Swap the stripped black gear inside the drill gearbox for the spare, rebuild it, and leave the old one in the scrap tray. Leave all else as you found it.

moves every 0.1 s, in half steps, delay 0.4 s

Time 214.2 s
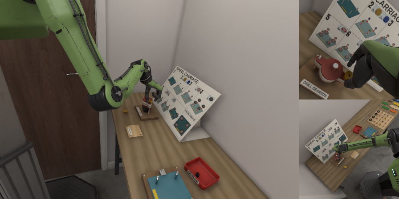C528 R512603445500600500590500543022t509518625i515567625m506543574r490540566e468561364

R551504477497528501500i499489498
R548500513500518500500t499499500i500492499
R525498548500498500500i499498500
R496498561500480500500i499500500
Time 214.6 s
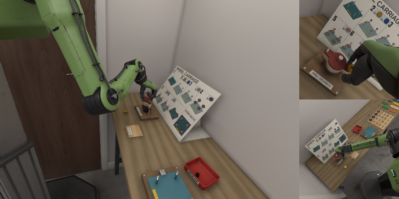C528 R507602441500600501589499545018t517527624i517577627m506543574r490540566e468560356

R466498549501472498500t504503500i500501500
R450496526503474499500t512509500
R453498488t509511499
R469500454500500500500t502503500
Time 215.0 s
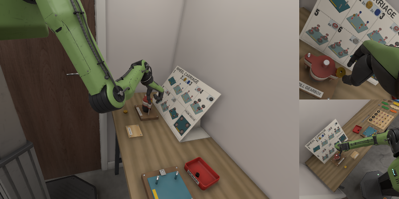C528 R516603440500600500594501534017t511523624i515567625m506543574r490540566e471560361

R505500440500516500500t499500500
R533502448500528500500
R550504471497530501500i499490499
R550500506500520500500i499491499
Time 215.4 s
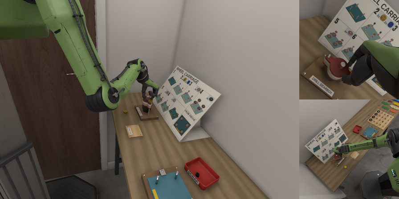C528 R507603445500600500587500548014t516526624i515568625m506543574r490540566e466562361

R529498545500500500500i499498500
R501500561498482499500
R468498553500472500500i500501500
R449496530503474499500t512507501
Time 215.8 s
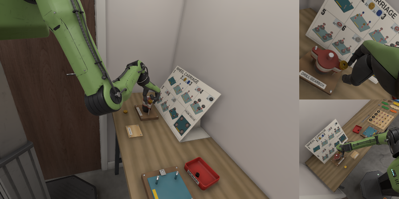C528 R512603437500600500594500535015t516526624i515569626m506543574r490540566e470559355

R452496495503484499500t511511500
R466500459500498500500t503503500
R500500442500514500500t499500500
R528500445500526500500
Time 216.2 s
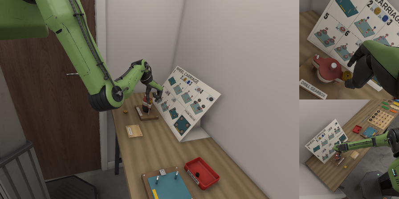C528 R513603445500600499591501542023t507517624i515568625m506543574r490540566e469561364

R541504459497528501500i499492499
R534502483500520500500i500489499
R521498501500510500500i500497500
hold
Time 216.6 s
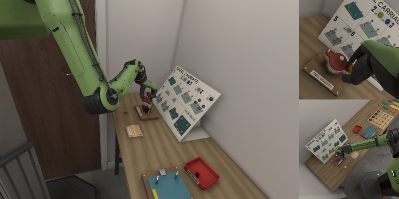C528 R506602441500600501589499546018t517527625i517575627m506543574r490540566e467561357

Ri500501500
hold
R503500499
R512500507500502500500
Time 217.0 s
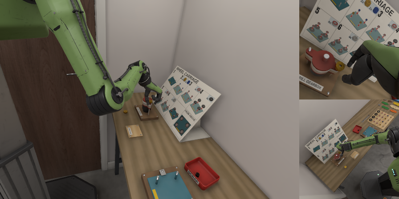C528 R513603436500600500595500532014t515526625i515567626m506543574r490540566e471558355

R518500520
R512500542500494500500
R497500556500482500500
R470498550500472500500
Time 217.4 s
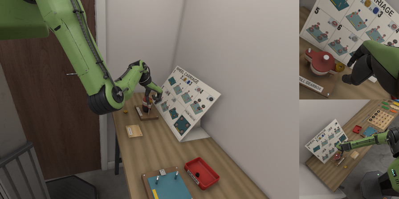C528 R514603436500600500595500532014t515526625i515568626m506543574r490540566e471558356

R450496533503472499500t513506500
R449498500503482499500t515511500
R464502462500496500500t505505499
R498500441500514500500t499500500
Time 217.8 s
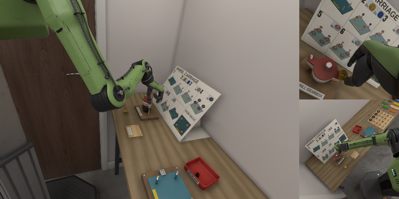C528 R515603442500600499593501537020t504521624i515568626m506543574r490540566e471560362

R528500445502528501500
R550504467497530501500
R552500503500522500500t499499500i500490498
R531498542500502500500i500497499
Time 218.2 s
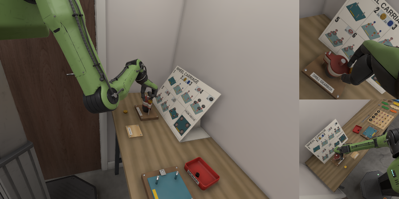C528 R507603443500600500588500548013t518527624i515568626m506543574r490540566e466561359

R504498560500484500500i499500500
R471498553500474500500
R453496532501472498500t511507500i500501500
R453498497501482498500t512512500
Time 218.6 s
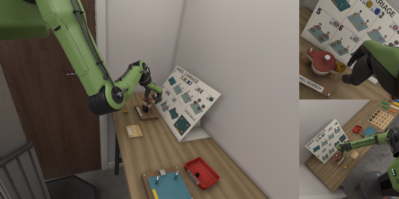C528 R514603437500600500594500533015t516526624i515568625m506543574r490540566e471559357

R464502462500496500500t503504500
R497500442500514500500t499500500
R527500446500528500500
R548504466497530501500i499492499
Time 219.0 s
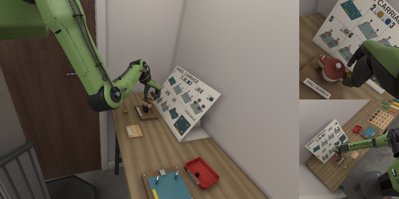C528 R511603446500600500589500546018t513523625i515568625m506543574r490540566e468562363

R553500501500522500500i499490499
R535498539500504500500i500497500
R504498560500484500500i499500500
R468498553500472500500i500501500
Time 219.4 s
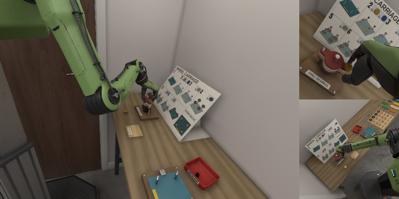C528 R509603438500600500591500541018t516526624i515575626m506543574r490540566e469559355

R450496533503472499500t512505501
R452496499503482499500t514510500
R464502462500496500500t504504500
R500500442500514500500t500501500
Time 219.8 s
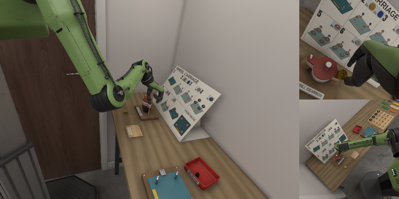C528 R515603442500600499593501537019t504521624i515567625m506543574r490540566e471560362

R528500445500528500500t498499500
R550504467497530501500t498499500
R553502501500522500500i500490499
R535498539500504500500i500497500
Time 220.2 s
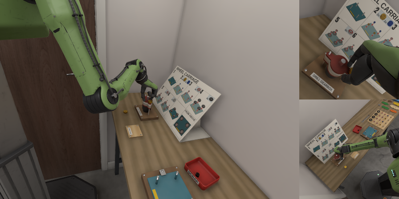C528 R506603443500600500588500548014t518526625i515568625m506543574r490540566e466562359

R504498560498484499500i500499500
R470498554500474500500i500501500
R450496533503472499500t511506500
R450496498503482499500t513512500
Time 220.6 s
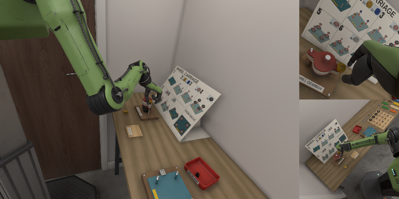C528 R514603437500600501594500533015t515526625i515568625m506543574r490540566e471559357

R465500461500496500500t504505499
R498500441500514500500t500501500
R528500445500526500500t498499500
R550504467497530501500i499492499
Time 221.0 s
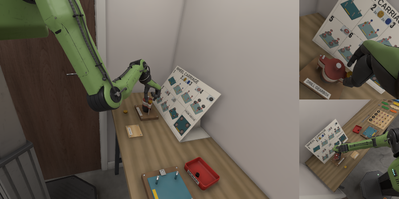C528 R510603446500600500589500546018t513522625i515568625m506543574r490540566e468562363

R552502503500522500500t499499500i499490498
R534498541500504500500i499497499
R504498560498484499500i499500500
R471498553500474500500
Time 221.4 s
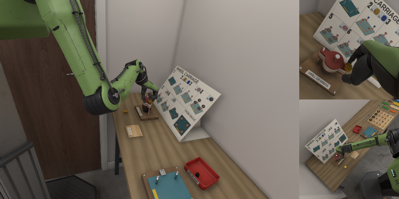C528 R509603438500600500591500541018t516527624i516575626m506543574r490540566e469559355

R450496533503472499500t511506500
R450496498503482499500t513511500
R464500462500496500500t505505500
R499500443500514500500t500501500
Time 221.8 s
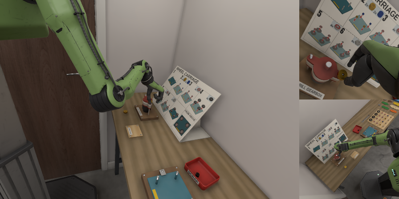C528 R515603442500600499593501537019t505521624i515567625m506543574r490540566e471560362

R528500445500526500500t498499500i500499500
R548504466497530501500i499491499
R551502500500522500500i500490498
R534498541500504500500i500498499
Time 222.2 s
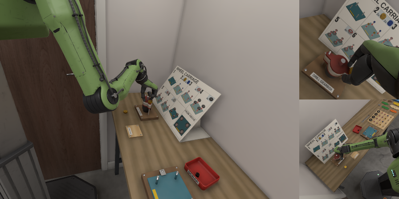C528 R507603443500600500588500548014t517527624i515569626m506543574r490540566e466562359

R505500561498484499500
R470498554500474500500
R450496533503472499500t512505501
R450496498503482499500t515511500
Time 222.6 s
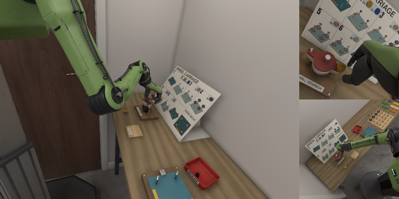C528 R514603437500600501594500533014t515526624i515567625m506543574r490540566e471559357

R464500462500496500500t505505500
R498500441500514500500t500501500
R526500445500524500500t498499500
R528506461492510498500t498499500
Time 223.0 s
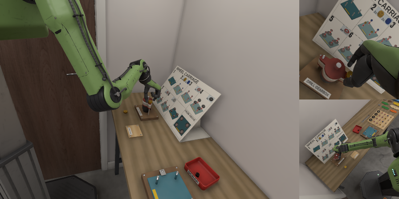C528 R510603446500600500589500546018t512523625i515567625m506543574r490540566e468562363

R512502488487490495500i500490499
R503498511485476494500i500497500
R498500522486470492500
R498502522486468492500i500501500
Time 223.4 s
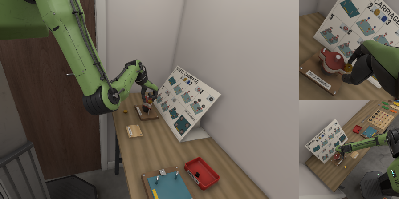C528 R509603439500600500591500542018t516527625i515576626m506543574r490540566e469559355

R500500519487468490500
R500500516487468490500
R496500514489470491500i500499500
R497500510492480493500
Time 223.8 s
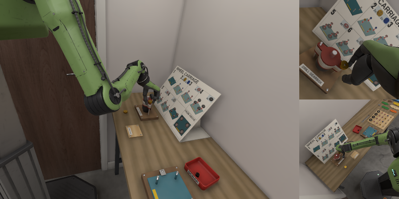C528 R511603438505600492585500553015t515526625i515568625m506543574r490540566e469560356

hold
R502500501
Rt500505500i500496500
Rt500506500i500495500
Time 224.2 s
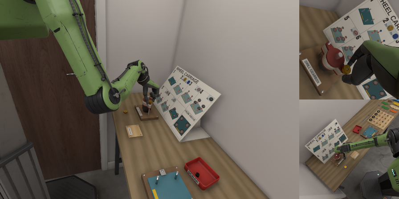C528 R511603441514598485571500570015t515526625i515568625m506543574r490540566e468561359

Rt500503500i500495500
Rt499500499i500495500
Rt500507498i501495498
Rt501516496i502488496m500500497r500500498
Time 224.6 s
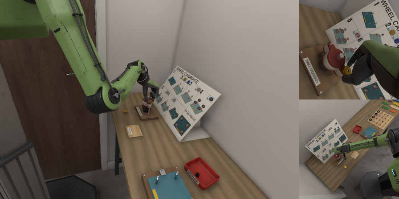C528 R511603442516597484568500573013t515527625i515567625m506543574r490540566e468561360

Rt502524493i503481493r500500497
Rt502524492i503481493m500500497r500500497
R499498502502502501500i503480493m500500497r500500497
R502498501506512506500m500500497r500500497
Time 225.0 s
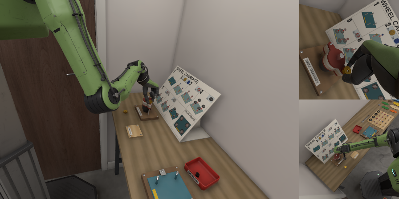C528 R511603442516597484568500573011t515528625i515563626m506543574r490540566e468561360

R503498499511524509500m500500497r500500497
R503498499513530510500m500500497r500500497
R503498499514532511500
R504498498514532511500m500500497r500501497
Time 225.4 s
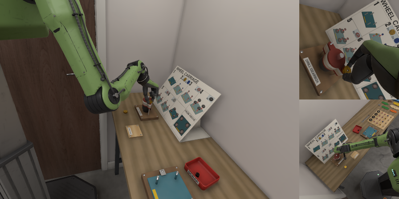C528 R511603442516598485569500573008t515530624i515563625m506544570r490540562e468561360

R504498498515530509500
R502498497514528508500t507523492m500500497
R502498497514528508500i503481493m500501498r500501499
R502500497516526508500
